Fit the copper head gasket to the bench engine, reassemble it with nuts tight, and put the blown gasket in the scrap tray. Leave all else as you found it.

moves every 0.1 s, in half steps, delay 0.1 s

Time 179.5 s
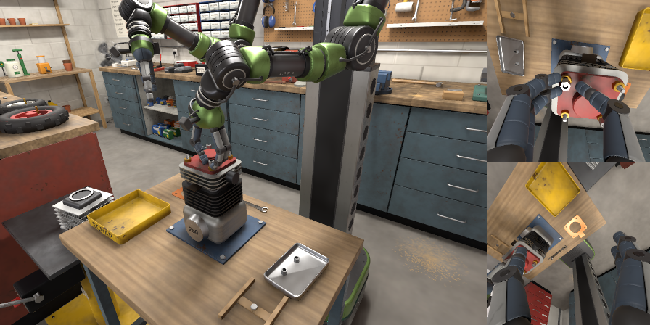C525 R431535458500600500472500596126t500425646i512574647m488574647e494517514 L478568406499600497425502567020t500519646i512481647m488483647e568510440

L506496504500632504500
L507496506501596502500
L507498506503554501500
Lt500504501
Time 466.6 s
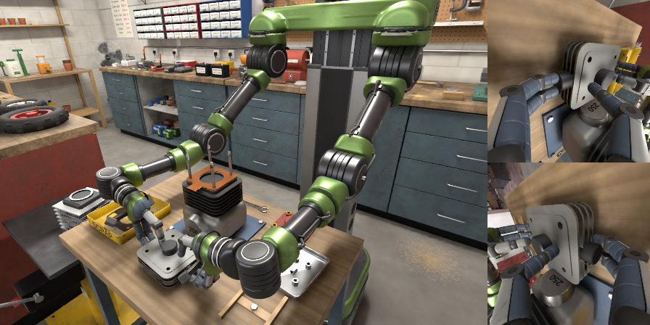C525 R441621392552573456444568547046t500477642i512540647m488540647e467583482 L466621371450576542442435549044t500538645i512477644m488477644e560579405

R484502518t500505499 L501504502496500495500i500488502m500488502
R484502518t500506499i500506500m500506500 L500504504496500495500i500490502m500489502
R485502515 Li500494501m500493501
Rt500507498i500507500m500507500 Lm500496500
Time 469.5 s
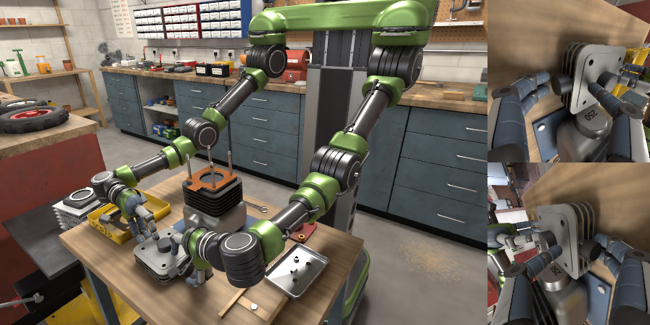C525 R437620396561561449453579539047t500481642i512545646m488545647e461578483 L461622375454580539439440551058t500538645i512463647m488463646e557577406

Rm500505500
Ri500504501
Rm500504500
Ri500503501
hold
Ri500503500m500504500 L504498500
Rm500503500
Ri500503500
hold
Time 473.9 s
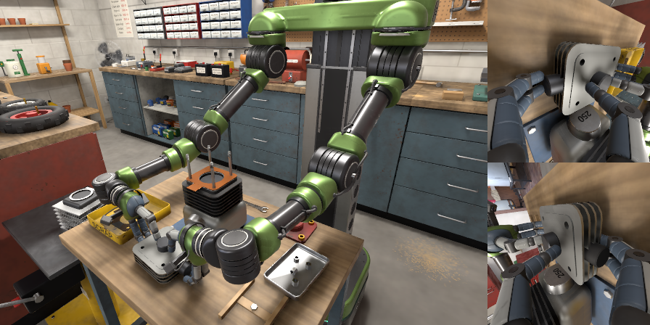C525 R438619394561560448454580539049t500480641i512546646m488546646e463580483 L458621377452578541441437550061t500533645i512455647m488455647e556578408

R510480498492500492500t500497503i500494500m500494500 L500480506509500511500
R510480498t500502501i500491500m500491500 L500480506509500511500
Rt500506499i500487500m500487500 Lm500511500
R510486498497498497500t500505499i500487500m500487500
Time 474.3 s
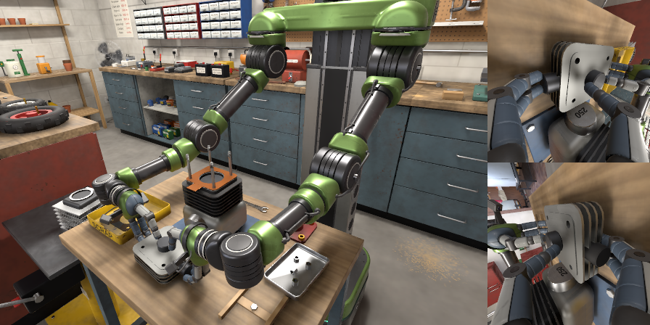C525 R438618394563556446457583537053t500479643i512549646m488549646e462579483 L459619377448574544444432547062t500532645i512453647m488453646e557578407

Rt500502500i500488500m500488500
Rt500481503i500484500m500484500
R510490498i500481500m500481500
Ri500479499m500478499
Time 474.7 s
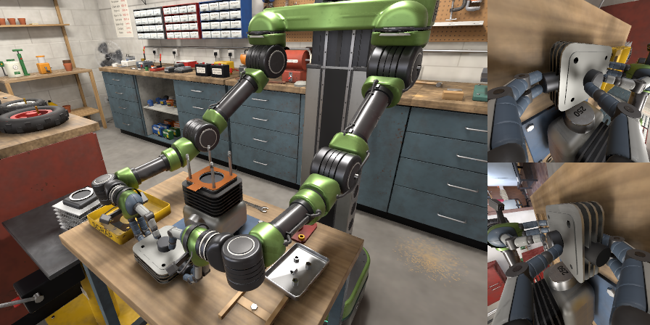C525 R438617394564556447458583536053t500479644i512549646m488549646e462579483 L459618377447572545444431546063t500532645i512453647m488453647e557577406

Ri500478498m500477498
Ri500477498m500477498 L498490510
Ri500478498m500477498
Ri500478498m500478497
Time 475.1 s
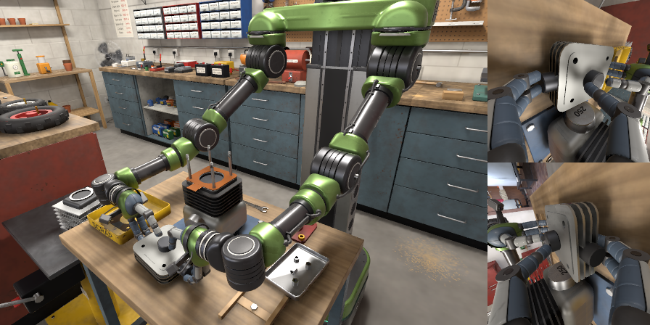C525 R438617394564556447458583537060t500464646i512541647m488541647e462578483 L459618376447572545444431546064t500532645i512451647m488451646e557577406

Ri500479497m500479497
Rt500494500
Rt500478500
Ri500483497m500483497
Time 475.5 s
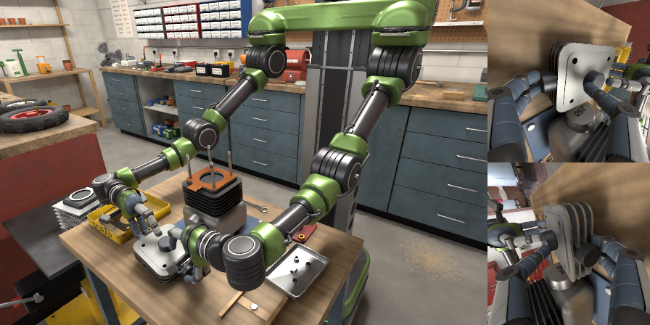C525 R438617395563556447458583537056t500463646i512536647m488536647e462578483 L459618376447572545444431546064t500531644i512451646m488450646e557578406

Rt500483499
Rt500489499
Ri500484498
hold
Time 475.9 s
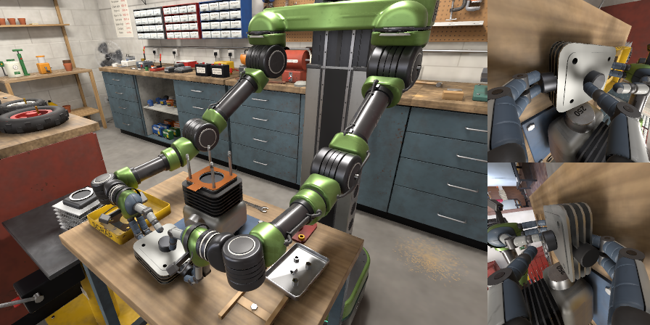C525 R438617395563556447458583537078t500440645i512535646m488535647e462578483 L459618376447572545444431546064t500531644i512451647m488450646e557578406

Ri500485498
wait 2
R514490496 L501494508
R512490497497500499500 L504496505
R510494498498500501500 L511496500
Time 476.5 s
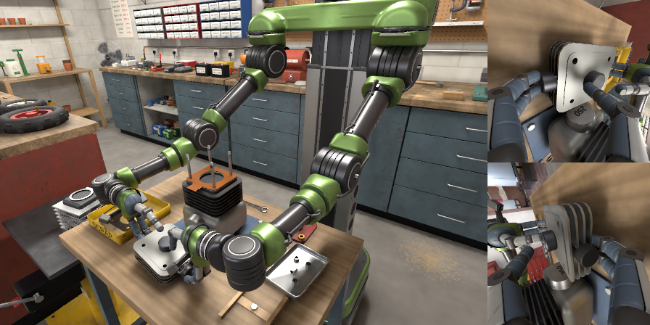C525 R438617395563556447458583537081t500437645i512535647m488535647e462578483 L459618376447572545444431546063t500531644i512451647m488450646e557578406

R509496501 L514492496499500503500
R507498501499500503500 L518486492498500501500
R507500501502498504500 L521480489497500497500
R506502500502500506500 L522460486492500490500
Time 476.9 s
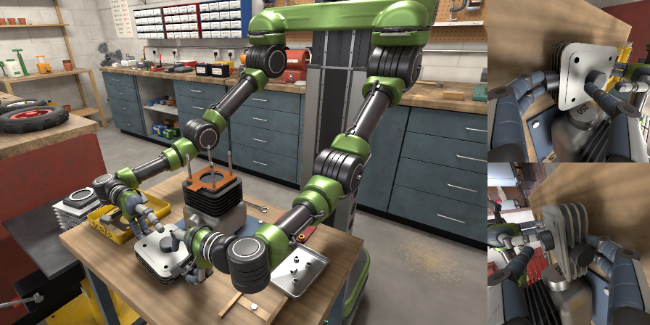C525 R438618395563557447457582537076t500437645i512529646m488529646e462579483 L461618375447572544444431547058t500532645i512457647m488457647e558578406

R506500500504500505500 L523444477481502486500t500498500i500508499m500508499
R506500500502500506500i500493499 L516448450449502491500t500497500i500506500m500506500
L511468448445502497500t500495500i500506500m500506500
L505484461t500500501i500502501m500502501
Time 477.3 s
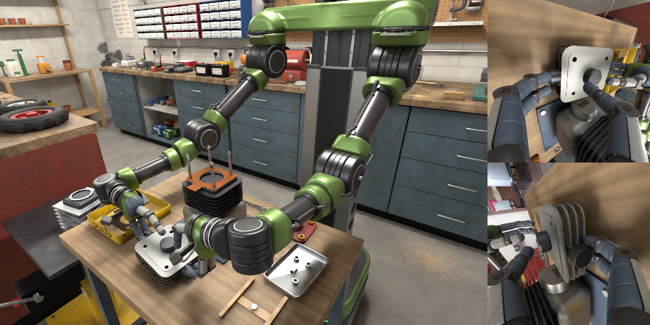C525 R438620395561560448454580539073t500437645i512526646m488526646e462579483 L464611369452581532441443557046t500530645i512466646m488466646e559579406

Lt500497500i500504500m500503500
R504492500500500500500 Lt500502501i500502500m500502500
hold
R504492500
hold
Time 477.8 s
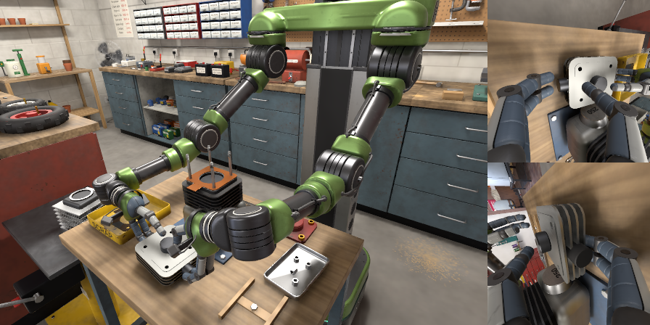C525 R438620395561560448454580539073t500437645i512526646m488526646e463579483 L464610365452585522441450564043t500530646i512470647m488470647e559579406

Lt500501500
R505496502i500510500m500510500
Ri500513500m500513500
Ri500514500m500514500
Ri500513499m500513499
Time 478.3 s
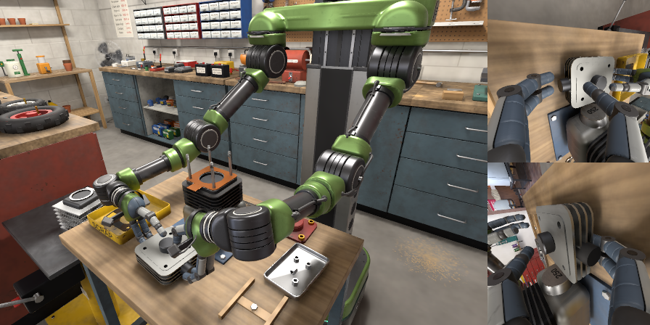C525 R439621394561560448454580539085t500437645i512539647m488539646e463579483 L464610365452585522441450564044t500531646i512470647m488470647e559579406

Ri500512498m500511498
hold
Ri500507498m500506498
hold
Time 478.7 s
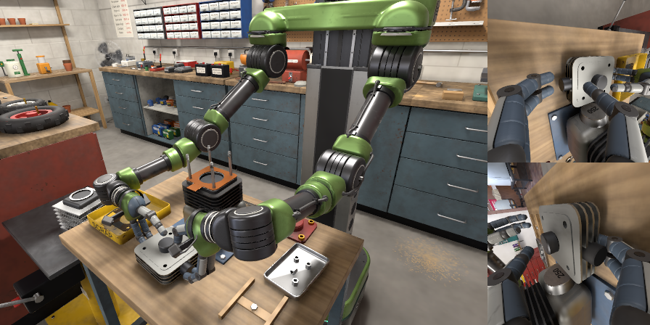C525 R439620394561560448454580538092t500437645i512545645m488545645e463579483 L465610365452585522441450564044t500531646i512470647m488470647e559579406

hold
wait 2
L494492485479506511500
L483484466457514522500
L473470446430522536500
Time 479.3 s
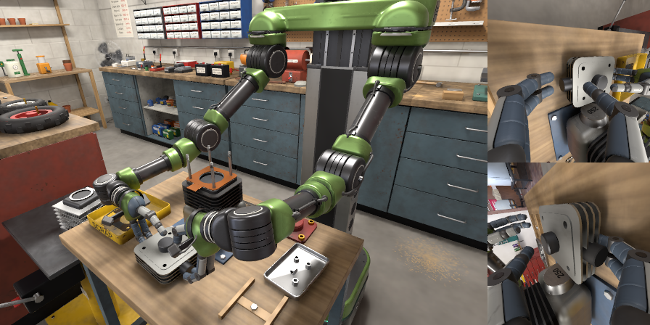C525 R439620394561560448454580538092t500437645i512545645m488545644e463579483 L464610365451585521442450565044t500531646i512470647m488470647e559579406

L467458436414530543500
L463444437403536547500
L463436442398540547500
L464426455396542546500
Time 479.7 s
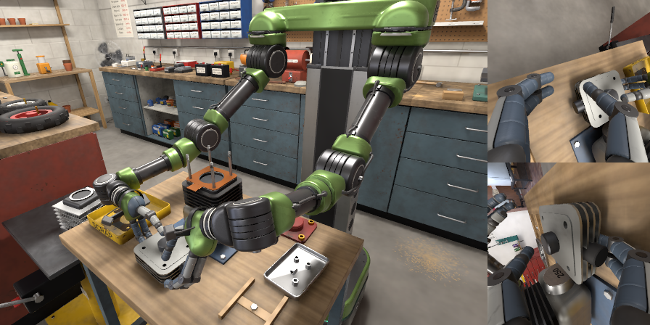C525 R439620394561560448454580538092t500437645i512545645m488545644e463579483 L459604355435576494462474589044t500531646i512470647m488470647e559579406

L466420465395546544500
L468418481396548541500
L472418495395552540500
L476420510395554535500
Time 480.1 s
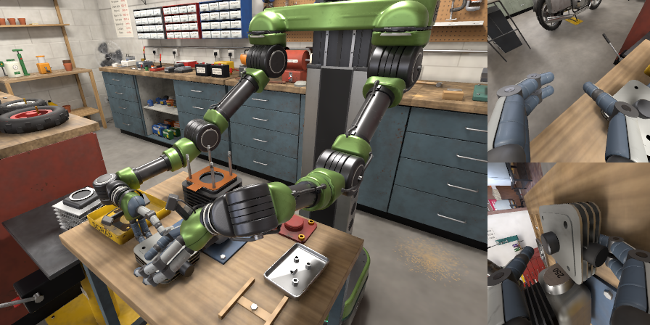C525 R439620394561560448454580538092t500437645i512545644m488546644e463579483 L452592347415548476486524596044t500531646i512470647m488470647e559579406

L481426521397556533500
L488434533398558530500
L492444542396560526500
L498454553397564524500
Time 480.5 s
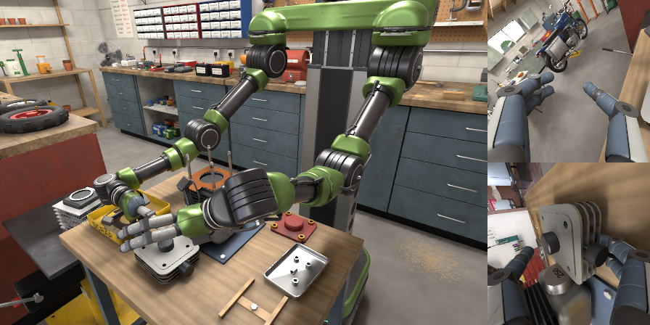C525 R439620394561560448454580538092t500437645i512545644m488546644e463579483 L448579349403519485504573568044t500531646i512470647m488470647e558579407

L503466559397566519500
L511480563398568517500
L516494563399568512500
L524510562400570509500
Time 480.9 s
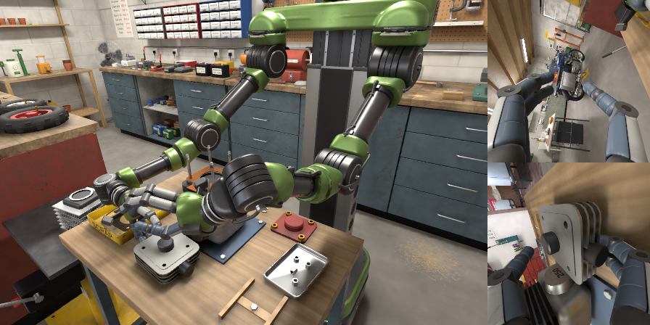C525 R439620394561560448454580538092t500437645i512545644m488546644e463579483 L448573359401507515509599514044t500531646i512470647m488470647e558579408

L528522557402572504500
L535534553402574500500
L538544545403574497500
L543554534404576493500
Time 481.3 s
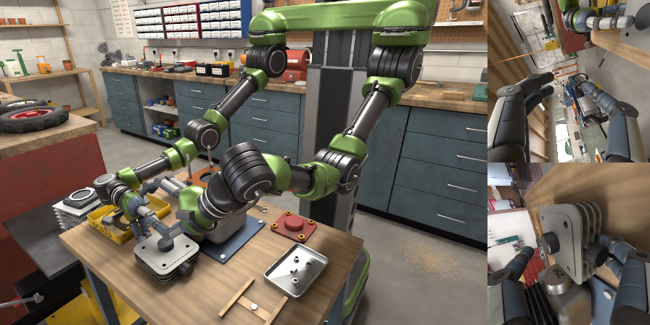C525 R439620394561560448454580538092t500437645i512546644m488546644e463579483 L452576369413521545500590457044t500531646i512470647m488470647e557580409

L547560524404576488500
L550564511404576484500
L551566503407576480500
L548568491407578476500
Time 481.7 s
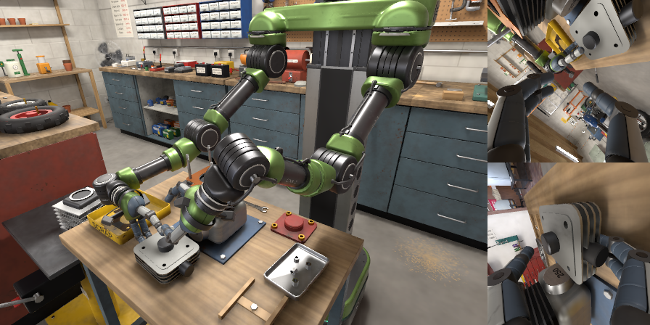C525 R439620394561560448454580538092t500437645i512546644m488546644e463579483 L460586374438555557478557421044t500531646i512470647m488470647e555580411

L547566483410578472500
L538566477411576468500
L526566478413572467500
L503574492423558472500
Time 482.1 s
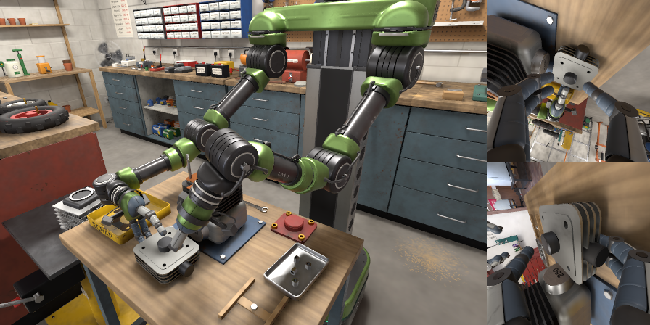C525 R439620394561560448454580538092t500437645i512546644m488546644e463579483 L468598371471587540447520418044t500531646i512470647m488470647e553581415

L485582506439542480500
L478582516462524488500
L485572515
L493548509
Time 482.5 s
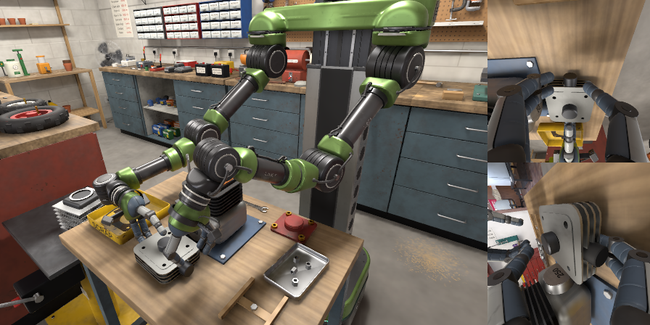C525 R439620394561560448454580538092t500437645i512546644m488546644e463579483 L467611370492599510427501432044t500531646i512470647m488470647e551586423

hold
hold
L501500502
hold
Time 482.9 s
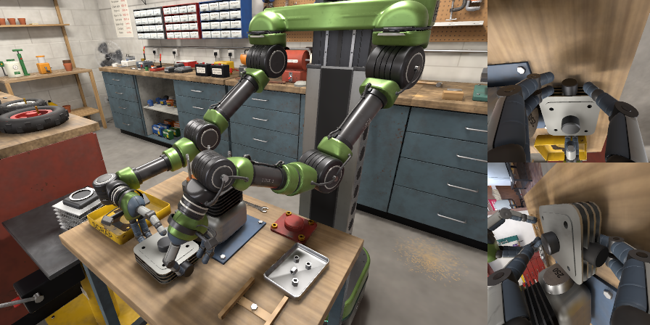C525 R439620394561560448454580538092t500437645i512546644m488546644e463579483 L466617371493600507426500433044t500531646i512470647m488470647e552588425

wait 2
Lt500501500i500509500m500501500
Li500512499
Li500516496
Li500516495
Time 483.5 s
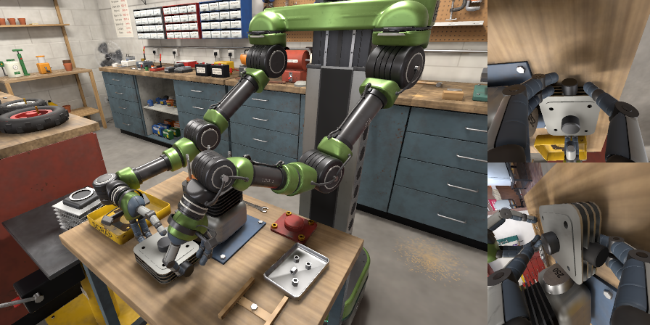C525 R439620394561560448454580538092t500437645i512546644m488546644e463579483 L466617371493599507426500433040t500532646i512479646m488470647e552588425

Li500515494
Li500515493
Li500514492
Li500513492
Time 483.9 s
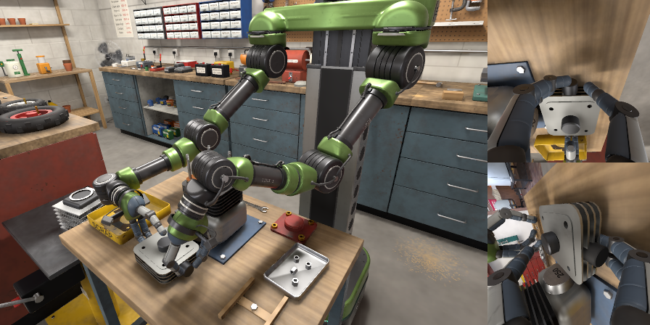C525 R439620394561560448454580538092t500437645i512546644m488546644e463579483 L466617371493599507426500433031t500532646i512497638m488471647e552588425

Li500513491
Li500512490
Li500509491
Li500506493
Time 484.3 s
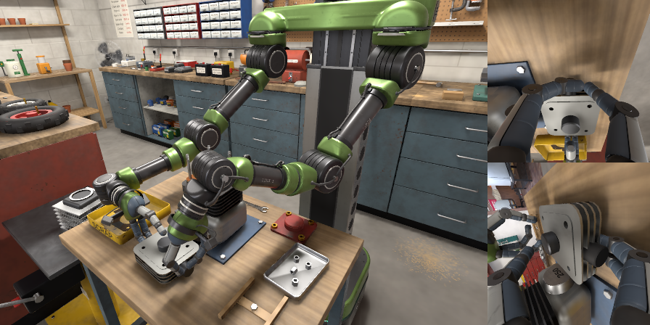C525 R439620394561560448454580538092t500437645i512546644m488546644e463579483 L466617371493599507426500433023t500532646i512513627m488471647e552588425

Li500504494
Li500502494
L499502503i500502495
L495512504i500501495
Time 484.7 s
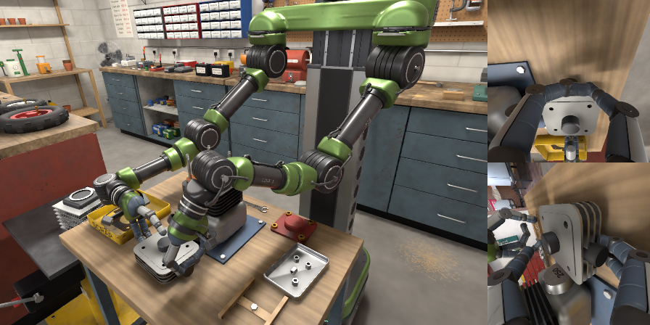C525 R439620394561560448454580538092t500437645i512546644m488546644e463579483 L466617371493599507426500433020t500532646i512518619m488471647e552588425

L492520508
L490528508
L493532509
L494532507
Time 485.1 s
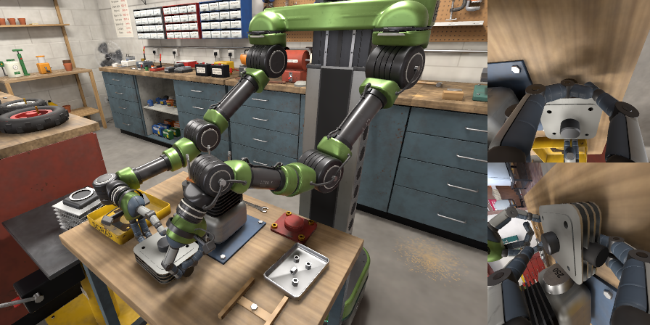C525 R439620394561560448454580538092t500437645i512546644m488546644e463579483 L465621372493599507426500433020t500532646i512519615m488471647e552588425

L498530505
L497524503
L500520504
L500516504
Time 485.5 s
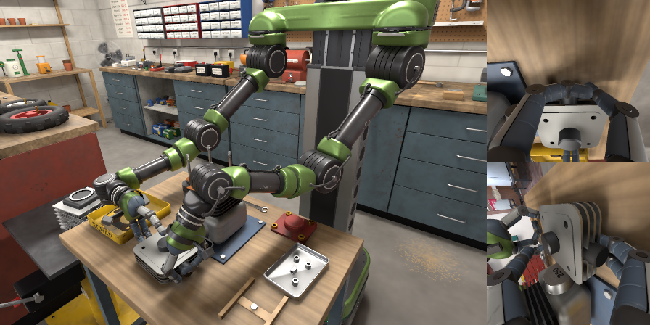C525 R439620394561560448454580538092t500437645i512546644m488546644e463579483 L464626373493599507426500433020t500532646i512519615m488471647e552589426

L500510504
L501506502
L501504502
hold
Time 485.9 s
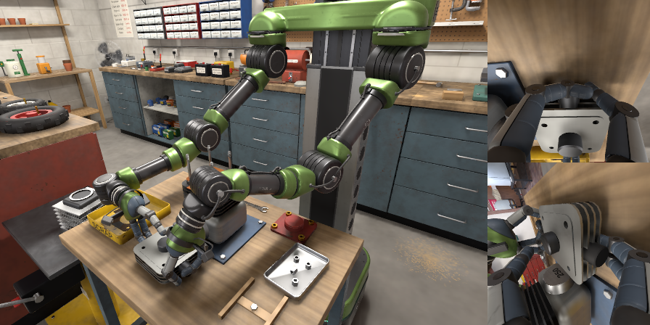C525 R439620394561560448454580538092t500437645i512546644m488546644e463579483 L463627373493599507426500433020t500532646i512519615m488471647e552589427

Lt500501499
Lt500502499
Lt500502500
Lt500503501
Lt500494501m500510500
Lt500492501m500508502
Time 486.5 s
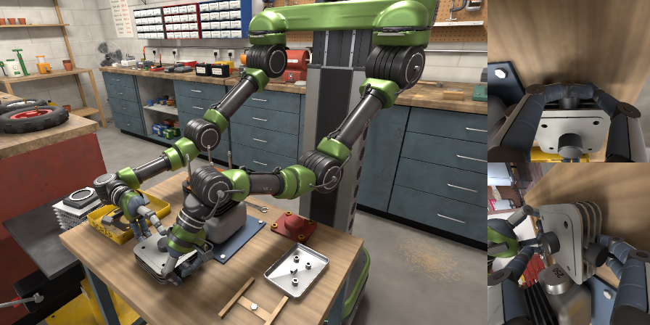C525 R439620394561560448454580538092t500437645i512546644m488546644e462579483 L463628373493599507426500433020t500532645i512519615m488471646e552589427

Lt500490502m500508501
L503502501502500499500t500493503m500510500
Lt500493503m500511499
Lt500491502m500511498
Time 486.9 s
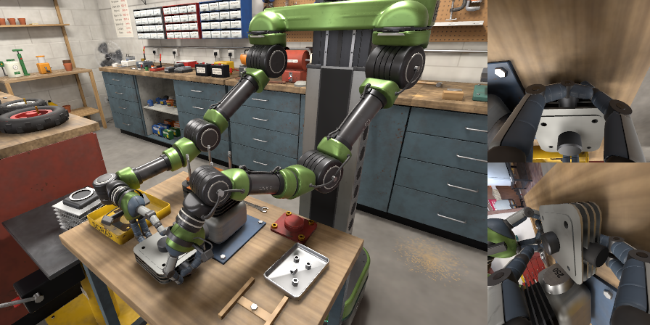C525 R439620394561560448454580538092t500437645i512546644m488546644e462579483 L463627373492599507426499433009t500525648i512519615m488481648e552589427

Lt500490500m500512497
hold
Lt500492499
hold
Lt500493499
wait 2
L506506504m500509497
L506504504t500494499
R503500503 L506500504
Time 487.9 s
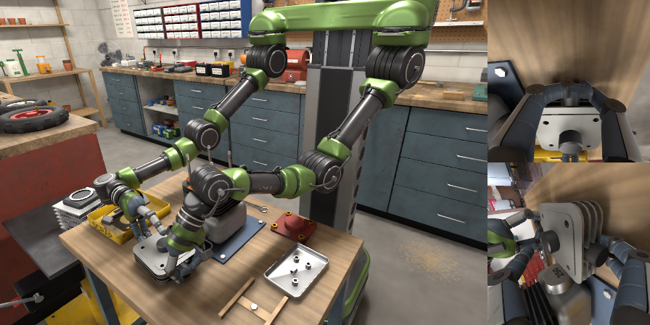C525 R439620394561560448454580538092t500437645i512546644m488546644e462579483 L463626373492599506426498433006t500524650i512519615m488484649e552589427

R503498501 L505496502
R504498500 L503492503
R505496502 L503488501
R503494503 L503484501t500494500
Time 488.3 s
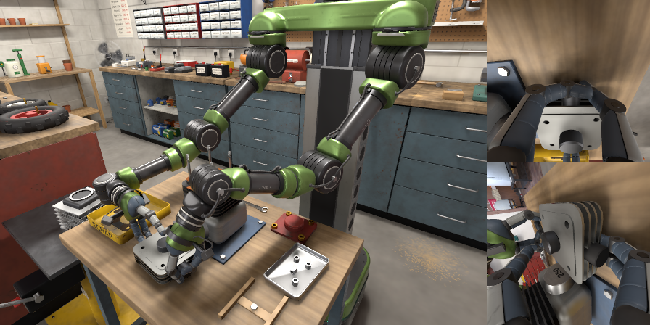C525 R439620394561560448454580539093t500437645i512547644m488547644e463579483 L463626373493599507426500433006t500524650i512519615m488484649e552589427

R503492503 L503482501
R503490503 L503480503500498500500t500493500
R503488503 L504478505500496500500
R503488503 L507478506500494500500
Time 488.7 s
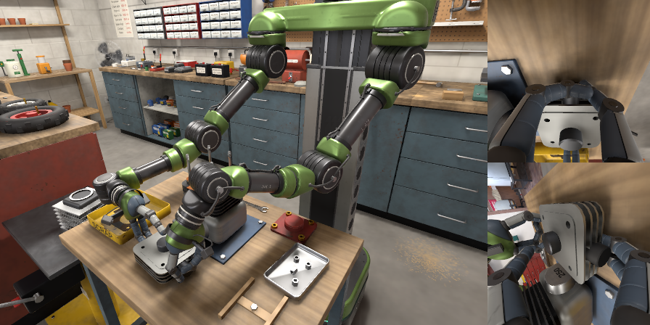C525 R439619394561560448454580539096t500437645i512549644m488549644e463580483 L464625373493599508426501432006t500524652i512519615m488483649e552589426

R503486503 L507480506t500493499
R503486503 L509478505499496503500
R503486503i500499500m500498500 L506482504501496502500
Ri500496501m500495501 L506484504
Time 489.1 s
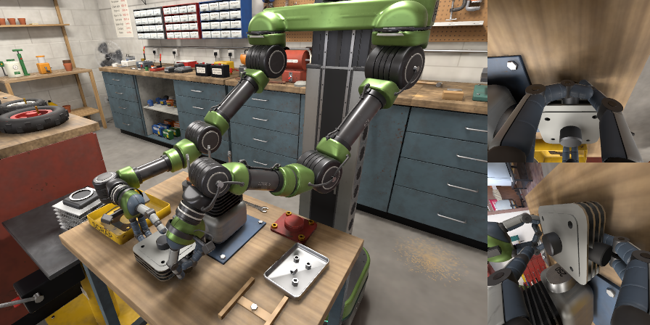C525 R439618394561560448455580539099t500437645i512553644m488553644e464581483 L464622374493599508428500430006t500524652i512519615m488483649e552589427

Ri500494501
R503492503m500493501 Lm500509497
Ri500494501m500493501 Lt500497499m500502499
Ri501494502m499494502 Lm500501500
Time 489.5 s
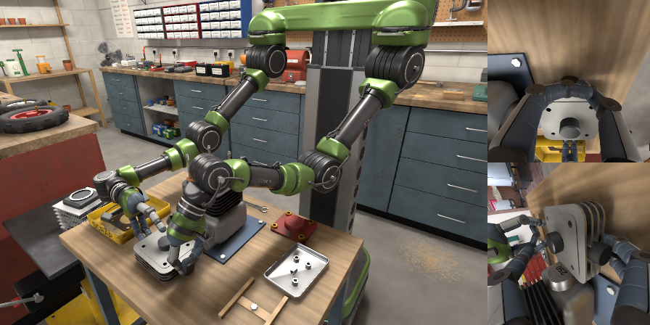C525 R439617394561560448454580539099t500437645i512553645m488553644e464581483 L464620374492599508429500430001t500521652i512518615m488488647e552589427

Lm499500500
L504502500t500512499i500493509m500491500
Lt500509498i500490511m500493499
Lt500509497i500490510m500493498
L503502501t500514498i500489509m500491499
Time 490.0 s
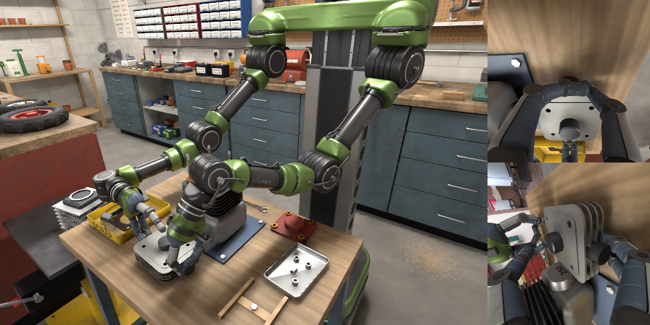C525 R439617394561560448454580539099t500437645i512552646m488552646e464581484 L464621374493599508429500430013t500528651i512513622m488482647e552589427

Lt500518499i500488509m500488501
R504494500 Lt500514500i500488508m500489501
Li500487508m500493501
Li500486507
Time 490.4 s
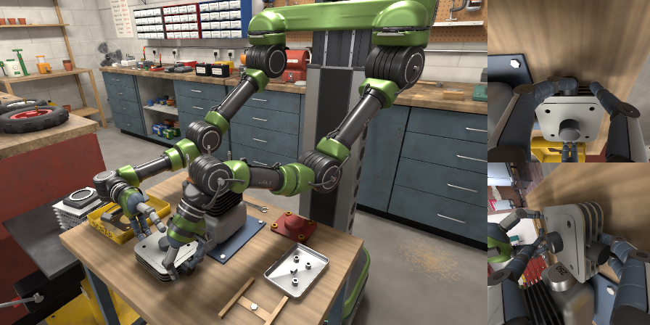C525 R439617394561560448454580539098t500437645i512552646m488552646e464581483 L464621374493599508429500430042t500544649i512500633m488471647e552589427

Li500486506
Li500485505
Li500485504
Li500487504
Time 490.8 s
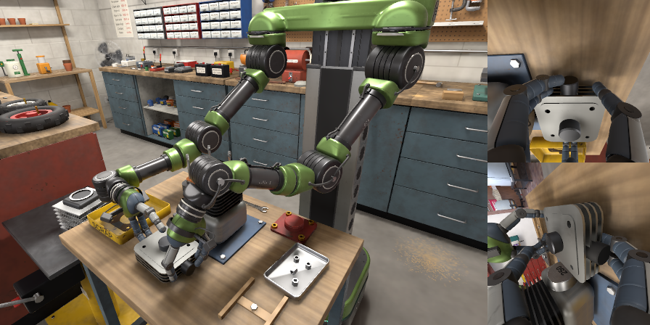C525 R439617394561560448454580539098t500437645i512552646m488552646e464581483 L464622374493599508429500430054t500547649i512483641m488468647e552589427

Li500491503
Li500493503
hold
R504496500 L504490500
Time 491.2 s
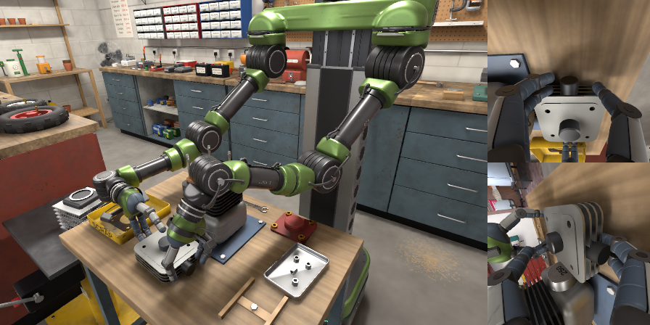C525 R439617394561560448454580539098t500437645i512552646m488552646e464581483 L464622374493599508429500430060t500547649i512470646m488468647e552589427

R504498500 L507480497
R504500500 L512452493498500501500t500497500
R505502502 L516428491503498501500t500493499m500499500
R505504502 L514410496521484509500t500491498
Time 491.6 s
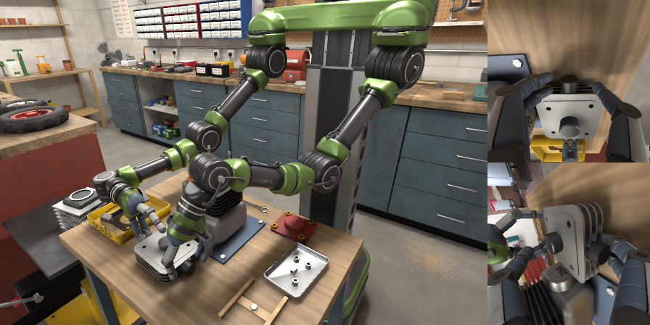C525 R439618394561560448454580539098t500437645i512552646m488552646e463581483 L465619374493599508429500430061t500546649i512468647m488468647e552589427

R503504503 L508404508544468516500t500492498
R503504501 L490408524565448527500t500494498
R504506500 L472416536580434531500
R504506500i500496501m500496501 L453418539587424533500t500498499
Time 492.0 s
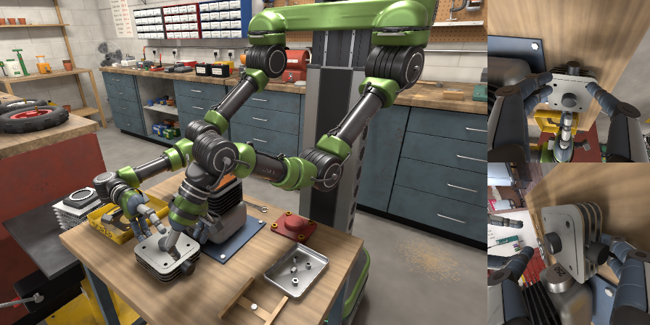C525 R439619394561560448454580539096t500437645i512550646m488550646e463580483 L465605375483596524439509421051t500536647i512468647m488468647e551584421

Ri500497501m500496501 L445418534589418532500
R506504500i500499501 L442416522590416529500
Rm500499500 L445416508591416527500
Ri500501500 L449414493594416523500
